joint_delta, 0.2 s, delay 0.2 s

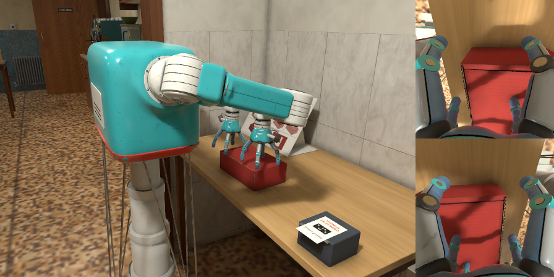R joints 71 23 -79 85 76 -84 -62, 424 -58 114, -6 -5 -100, -74 68 1, 118, tips 0 -66 124, 66 0 124, 0 66 123, -67 0 123. L joints 60 39 -73 98 73 -83 -63, 409 148 97, -8 0 -100, 67 74 -5, 123, tips 0 68 123, 69 0 123, 0 -68 123, -70 0 123. Torso joints 528. Base. Camera -243 -997 607, 41 85 -34, 90 -43 -1

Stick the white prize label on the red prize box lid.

R465689501712417535532469t500512500i481500500m500480500r521500500 L423597529592497585480501t500501500i500500500m500500500r501500500
